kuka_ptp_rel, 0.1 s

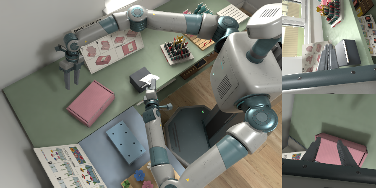R joints 92 18 -101 42 -67 64 59, 870 -155 158, 22 34 -91, -59 -70 -40, 53. L joints 70 33 -93 121 -74 20 66, 419 -126 172, -19 -93 -32, -22 36 -91, 0. Torso joints 685. Base. Camera 583 485 1185, -7 -47 -88, -99 10 3

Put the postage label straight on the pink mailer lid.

R: PTP_REL {A1 0.51, A2 0.14, A3 -0.34, A4 1.29, A5 -1.06, A6 1.91, A7 -6.21}
R: GRIP(43.0)
L: PTP_REL {A1 -0.88, A2 0.03, A3 2.25, A4 -2.82, A5 2.55, A6 2.07, A7 -2.68}
